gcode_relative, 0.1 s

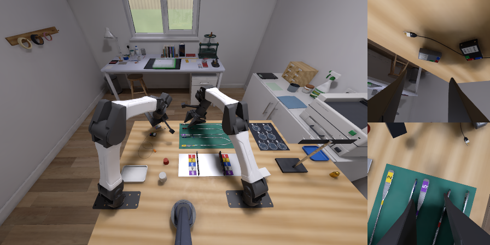R 454 -25 957, -21 45 -87, 90 44 1, 44. L 480 162 932, 50 36 -79, -61 79 -2, 64. Camera -79 -1 1517, 70 -1 -72, -1 -100 0

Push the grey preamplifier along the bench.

T1 G91 G1 X0.4 Y0.2 Z0.5 A0.0 B0.0 C0.0 S44.2
T2 G91 G1 X0.5 Y0.4 Z-1.6 A0.3 B0.1 C-0.2 S64.0
